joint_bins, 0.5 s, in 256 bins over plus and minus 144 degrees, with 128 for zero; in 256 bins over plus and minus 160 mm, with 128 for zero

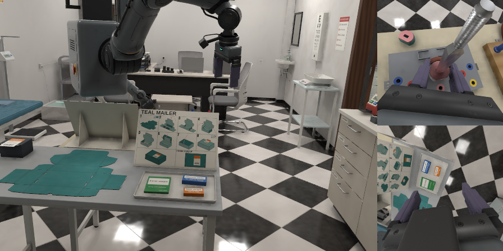R joints 5 126 14 124 -66 42 140, 374 -359 517, 12 19 -97, 2 -98 -19, 94. L joints 38 72 -80 85 -10 -41 -59, 493 602 76, 54 46 -71, 65 -76 1, 43. Torso joints 557. Base. Camera -249 -1339 681, 43 86 -28, 90 -43 4

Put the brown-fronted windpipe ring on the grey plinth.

128 128 128 128 128 128 128 255 128 127 128 127 128 128 128 151 128 128 128 128
